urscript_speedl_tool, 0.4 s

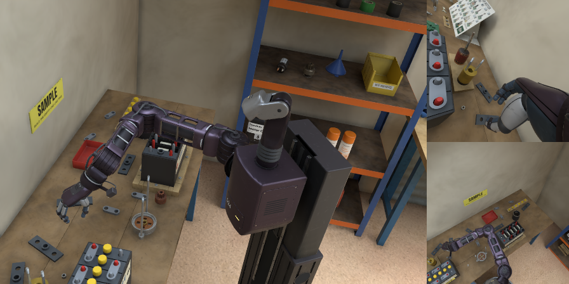R -280 1002 912, -2 100 1, -89 -1 -46, 34, tips 13 16 104, 20 63 105, 5 63 105, -9 34 55, -18 33 50. Base. Camera 2011, 8 59 80, 99 -13 0

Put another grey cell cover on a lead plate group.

speedl(in_tool([-0.039, 0.032, 0.037, 0.00, 0.00, 0.13]), a=5)
rq_move(147)
set_thumb([0.000, 0.000, 0.000])
set_index([0.000, 0.000, 0.000])
set_middle([0.000, 0.000, 0.000])
set_ring([0.000, 0.000, 0.000])
set_little([0.000, 0.000, 0.000])
set_base([0.000, 0.000, 0.000])
